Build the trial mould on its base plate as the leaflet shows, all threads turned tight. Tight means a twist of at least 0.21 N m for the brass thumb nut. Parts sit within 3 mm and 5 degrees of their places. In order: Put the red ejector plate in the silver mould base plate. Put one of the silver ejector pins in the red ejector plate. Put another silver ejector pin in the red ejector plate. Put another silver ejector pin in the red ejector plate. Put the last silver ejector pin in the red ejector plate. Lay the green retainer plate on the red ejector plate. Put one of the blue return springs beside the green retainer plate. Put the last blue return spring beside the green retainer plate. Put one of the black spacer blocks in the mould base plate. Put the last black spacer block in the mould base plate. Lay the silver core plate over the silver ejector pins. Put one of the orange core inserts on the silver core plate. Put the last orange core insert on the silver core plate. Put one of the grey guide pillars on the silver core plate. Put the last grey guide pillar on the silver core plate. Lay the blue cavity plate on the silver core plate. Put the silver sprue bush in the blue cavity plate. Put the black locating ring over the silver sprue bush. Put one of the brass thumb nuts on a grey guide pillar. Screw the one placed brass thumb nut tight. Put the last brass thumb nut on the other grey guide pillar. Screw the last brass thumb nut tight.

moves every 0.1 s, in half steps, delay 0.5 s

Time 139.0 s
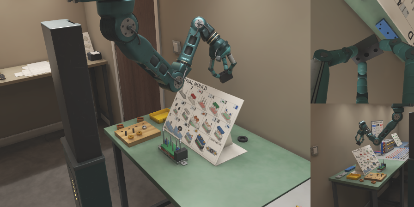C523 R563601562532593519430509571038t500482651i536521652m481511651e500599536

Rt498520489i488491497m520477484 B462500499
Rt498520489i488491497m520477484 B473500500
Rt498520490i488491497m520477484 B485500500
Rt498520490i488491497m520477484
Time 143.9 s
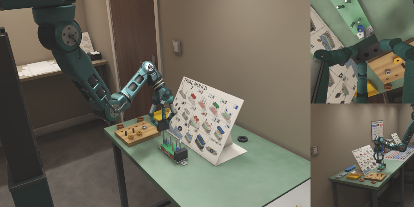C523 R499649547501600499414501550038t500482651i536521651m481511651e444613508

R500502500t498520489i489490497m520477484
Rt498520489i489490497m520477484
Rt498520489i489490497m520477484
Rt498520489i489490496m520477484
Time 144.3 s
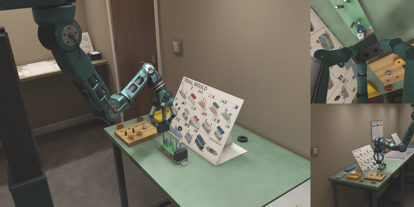C523 R500652547501600499414501551038t500482651i536521651m481511651e444613507

R500504500t498520489i489490496m520477484
R499512499t498520489i489490497m520477484
R499524499t498520489i489490497m520477484
R500536500t498520489i489490497m520477484
R501542499t498520489i489490497m520477484
R501542499t498520489i489489497m520477484
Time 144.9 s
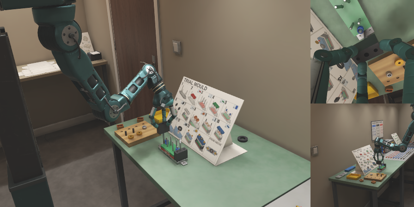C523 R500652547501600499414501550038t500482651i536521651m481511651e444613507

R500540500t498520489i489489497m520477484
R500536500t498520489i489489497m520477484
R500530500t498520489i489489497m520477484
R500524500t498520489i489489497m520477484
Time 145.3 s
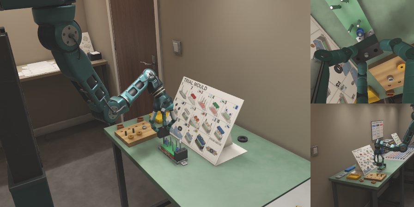C523 R500661547501600499414501550038t500482651i536521651m481511651e443614506

R500518500t498520489i489489497m520477484
R500512500t498520489i489489497m520477484
R500506500t498520490i489489497m520478485
Rt498520490i489489497m520477485
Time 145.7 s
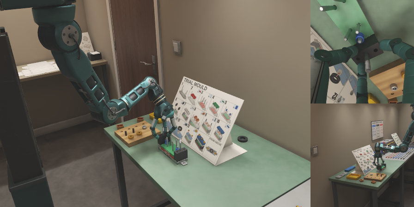C523 R500668547501600499414501550038t500482651i536521651m481511651e442614505

Rt498519490i489489497m520477485
R500500500t498520489i489489497m520477484
Rt498520489i489489497m520477484
Rt499511495i494494499m512490494
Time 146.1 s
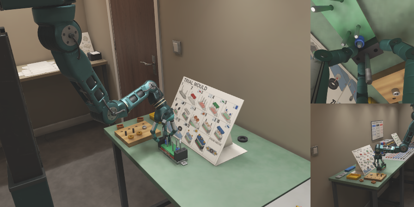C523 R500671547501600499414501550038t500482651i536521651m481511651e442614505

Rt500500501i499500500m501500500
Rt500499500i501500500m499500500
R500502500t500499500i501501500m499501500
Rt500498499i502501500m499501500
Rt500498500i502501500m498501500
Rt500486500i507504500m490506500
Rt500478500i512507500m485509500
Rt500476500i516509500m482510500
Rt500484500m487508500
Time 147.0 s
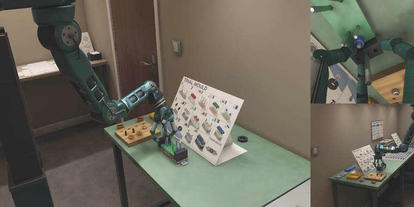C523 R500671547501600499414501550043t500480652i538522652m478512652e442614505

Ri506503500
Ri500500501
R500488503500498500500i498499500
R499468507500496500500i496498500
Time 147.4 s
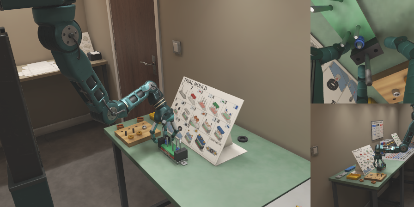C523 R500671547501600499414501550076t500459652i549528652m465520652e442614505

R498448523500488500500t500492500i503502500m493504500
R497434543500476500500i503502500
R497426557500468500500t500494500i502501500
R496424564500464503500i498499500
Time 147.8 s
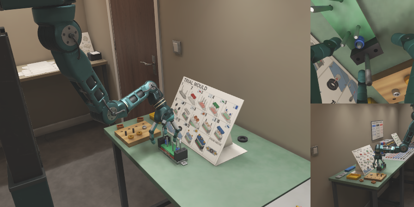C523 R500669548501600499413501550090t500451652i553531652m458524652e442614505

R496424564500464503500i497498500
R498424562500464500500i496498500
R496424561500466500500i496498500
R495422563501466501500i496498500
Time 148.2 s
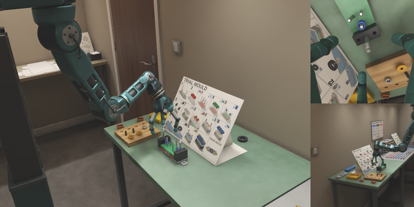C523 R499657555501600499407501536100t500444652i555532652m452528652e444612510

R496424564501464501500
R498424562501464501500
R498426560501466501500
R496428558501468499500
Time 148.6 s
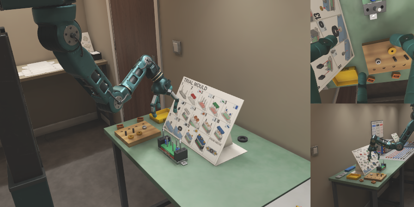C523 R499640569501600499400501510098t500444652i552530652m451528652e447607520

R496440550501472499500
R498458536501480501500
R500476518501490501500
hold
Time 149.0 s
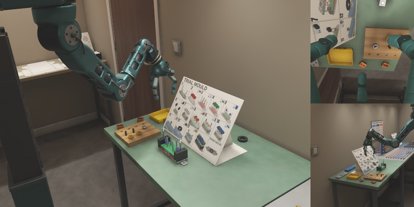C523 R498623583500600500401500483096t500444652i549528652m451528652e451598530

hold
R501500499500500500500
hold
R500500500 B503500501
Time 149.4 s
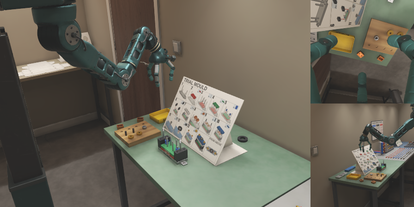C523 R497614591500600500405500468096t500444652i549528652m451528652e453591537

B512500505
B524500511
B537501518
B547501522
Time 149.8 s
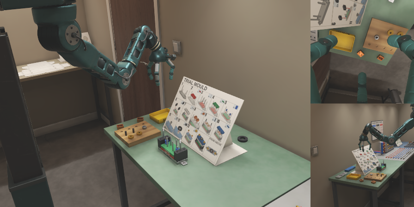C523 R497613591500600500405500468096t500444652i549528652m451528652e453591537

B555501524
B561501526
R499500501 B564502530
B563502530
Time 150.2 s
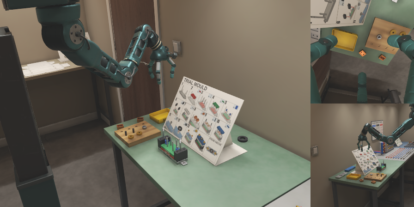C523 R501613597501600501406501465096t500444652i549528652m451528652e460591542

B560502527
B555501523
B547501520
B536501516
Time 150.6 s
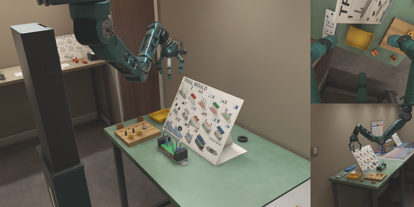C523 R514613618500600500410500457096t500444652i549528652m451528652e476591559

R496498495 B524501511
B512500504
hold
hold
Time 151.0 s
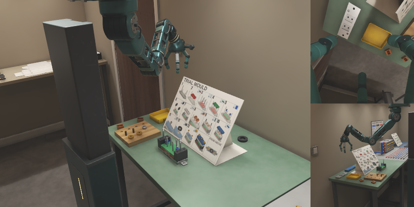C523 R524614639500600500413500451096t500444652i549528652m451528652e490591577

hold
hold
hold
hold
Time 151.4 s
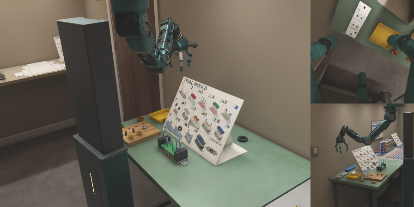C523 R526614644500600500414500449096t500444652i549528652m451528652e494591582

hold
hold
hold
R500520500
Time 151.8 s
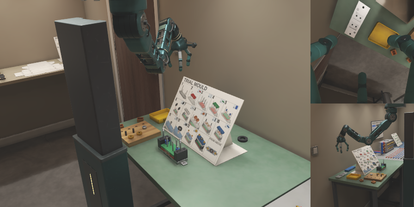C523 R526614644500600500414500449096t500444652i549528652m451528652e494591581

R501544502
R501570502
R502586503
R501596502
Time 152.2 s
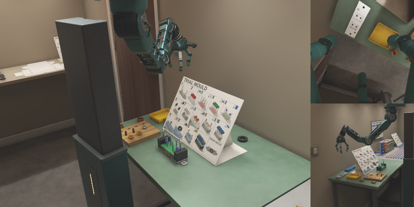C523 R526614644500600500414500449096t500444652i549528652m451528652e494591581

R501596502
R501596502
R501594502
R503596500
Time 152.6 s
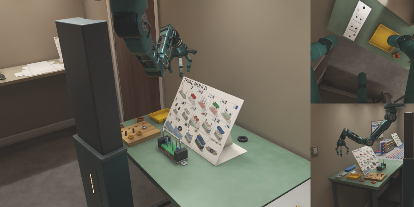C523 R526627644500600500414500449096t500444652i549528652m451528652e493596577

R502594503
R501592502
R501584502502498499500
R501562502
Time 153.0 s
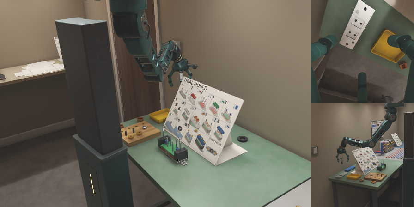C523 R526648644500600500414500449096t500444652i549528652m451528652e491600573

R501538502
R500518500500500500500
hold
hold
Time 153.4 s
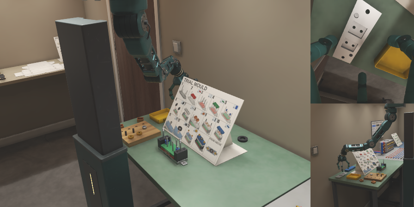C523 R526670645500600500414500448096t500444652i549528652m451528652e492599574

hold
R496490498
R491482494
R490478493
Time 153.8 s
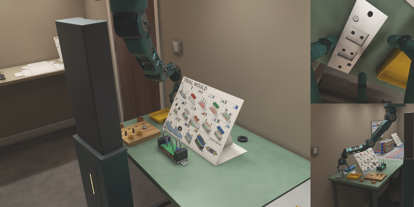C523 R527674645500600500415500448096t500444652i549528652m451528652e492598576

R490478493
R494486495
R498496497
hold
hold
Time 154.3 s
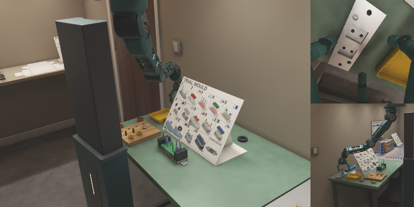C523 R525671644500600500415500448096t500444652i549528652m451528652e491600573

hold
B501500500
B508500500
B518500500
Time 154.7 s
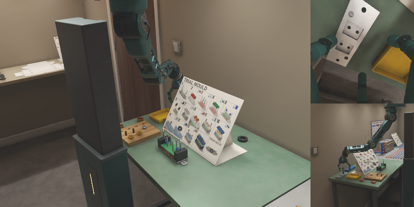C523 R524669643500600500415500448096t500444652i549528652m451528652e490601572

B522500500
B515500500
hold
hold
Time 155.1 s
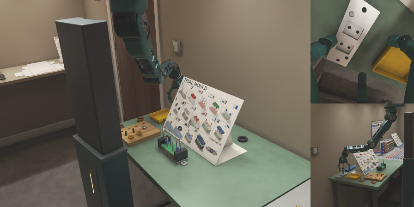C523 R524669644500600500415500448096t500444652i549528652m451528652e491601573

hold
hold
hold
hold
